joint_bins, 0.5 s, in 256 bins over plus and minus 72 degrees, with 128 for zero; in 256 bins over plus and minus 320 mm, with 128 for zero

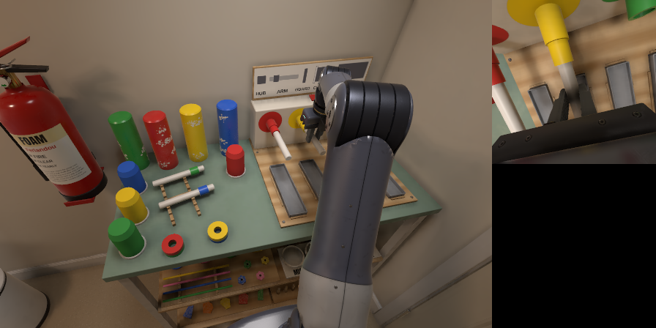R joints 24 43 57 4 70 -25, 606 -222 135, 17 -1 -99, 0 -100 1, 20. Torso joints 407. Base. Head -12 44. Camera 22 136 637, 70 -15 -70, -21 -98 0

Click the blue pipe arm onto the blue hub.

128 128 128 128 128 128 88 128 128 128 128 128 128
